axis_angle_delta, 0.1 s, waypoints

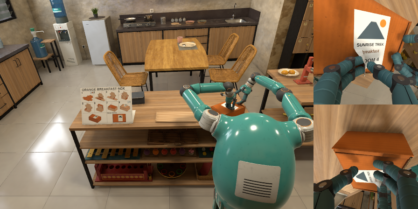R 632 35 905, -18 48 -86, -73 -65 -21, 28, tips 0 -23 146, 12 22 147, -12 22 147. L 540 70 901, 33 -26 -91, 72 -55 42, 3, tips 0 11 145, 12 -9 147, -12 -10 147. Base. Camera -890 245 1813, 80 25 -54, 26 -96 -6

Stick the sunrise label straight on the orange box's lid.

right position: -0.1 0.1 -1.0; rotation: -0.36 0.31 -0.88 0.2; gripper: 3.6; thumb: 0.0 0.0 0.0; index: 0.0 1.5 0.4; middle: 0.0 0.0 0.0
left position: 0.1 0.1 -0.1; rotation: 0.14 0.33 0.93 0.9; gripper: 0.0; thumb: 0.0 -0.5 0.0; index: 0.0 0.5 0.0; middle: 0.0 0.5 0.0
base: 0.0 0.0 0.0
